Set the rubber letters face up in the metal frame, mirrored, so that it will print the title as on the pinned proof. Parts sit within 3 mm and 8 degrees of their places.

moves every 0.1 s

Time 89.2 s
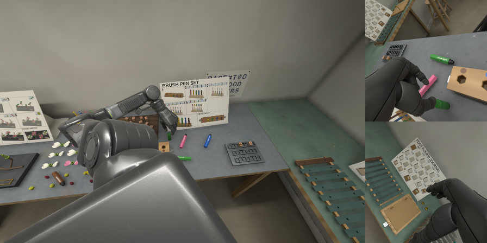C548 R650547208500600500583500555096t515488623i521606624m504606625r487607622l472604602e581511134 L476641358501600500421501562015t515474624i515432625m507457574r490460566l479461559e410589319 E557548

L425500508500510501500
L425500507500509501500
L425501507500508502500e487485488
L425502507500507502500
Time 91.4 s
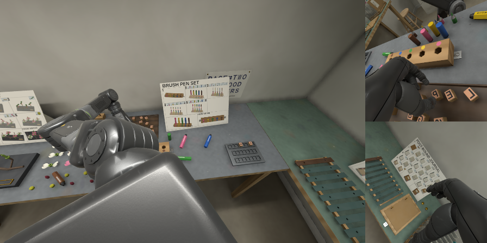C548 R650548208500600500583500555096t515488623i521606624m504606625r487607622l472604602e582511134 L415654363500600500437500578015t515474624i515432625m507457574r490460566l479461559e405584313 E557548

L499515502
L500515502
L501513500
L501508500
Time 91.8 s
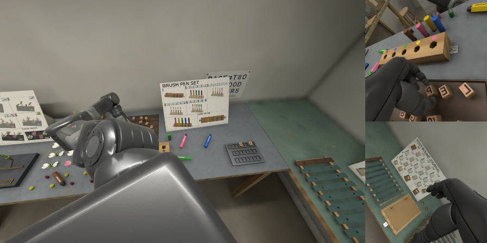C548 R650548208500600500583500555096t515488623i521606624m504606625r487607622l472604602e582511134 L415660364500600500437500578015t515474624i515432625m507457574r490460566l479461559e407587315 E557548

L501504499
hold
hold
hold
Lt500498500i500503500
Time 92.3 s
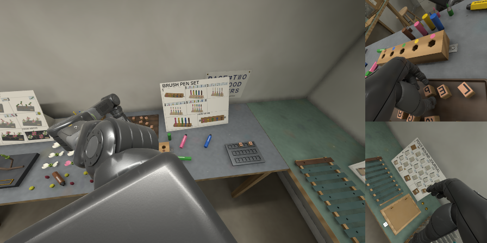C548 R650548208500600500583500555096t515488623i521606624m504606625r487607622l472604602e582511134 L415662364500600500437500578015t515474624i515432625m507457574r490460566l479461559e407587315 E557548

Lt500496500i500505500
Lt500496500i500505500
L501499500500499500500t500496500i500506500
Lt500496500i501506500
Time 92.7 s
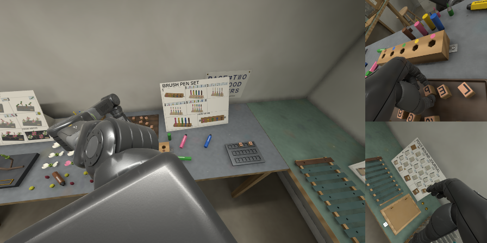C548 R650548208500600500583500555096t515488623i521606624m504606625r487607622l472604602e582511134 L415661364500600500436500577008t515470624i515437626m507456574r490460566l479461559e407587315 E557548

L501497500t500501500i500502500
L501487500t501488496i502513495m500500499r500500499l500500499e495492498
L503475501t502475491i504524490m500500497r500500497l500500497e491487495
L513460502500492500500t504467485i506530484e488487489
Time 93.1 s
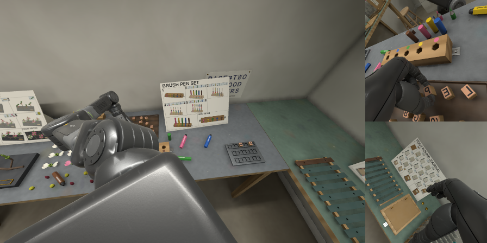C548 R650547208500600500583500555096t515488623i521606624m504606625r487607622l472604602e582511134 L415655364500600500436500577006t515469624i516440625m507456572r490460564l479461557e405584314 E557548

L527454503500483500500t504468486i506529485m500500497r500500497l501500497e489493484
L545460504500476500500t504468486i506531485m500500497r500500497e493501483
L560474506500474500500m500500497r500500497l501499498e499509487
L571487507500473499500m500500497r500500497l500500498
